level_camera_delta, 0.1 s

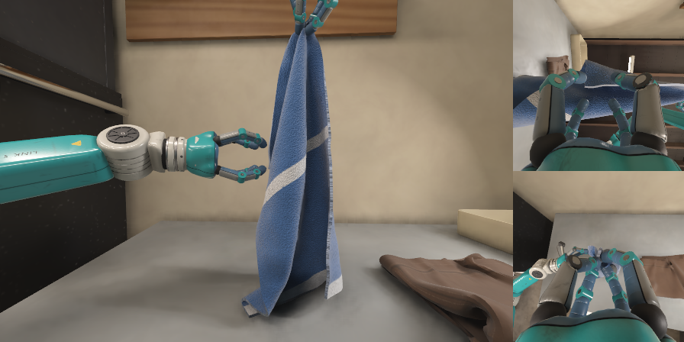R 79 -233 333, -16 75 65, 67 56 -49, 5, tips 0 -4 120, 14 0 122, 0 14 124, -4 0 127. L -1 -8 367, 96 3 29, -19 -71 68, 50, tips 0 32 123, 31 0 123, 0 -31 123, -31 0 123. Base. Head 0 3. Camera 1038, 0 5 100, 100 0 0

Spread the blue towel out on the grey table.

R500500500500500500495t500519486i470500477m500462470r542500463 L512499505500500500501t500500500i500500500m500500500r500500500 B500500500
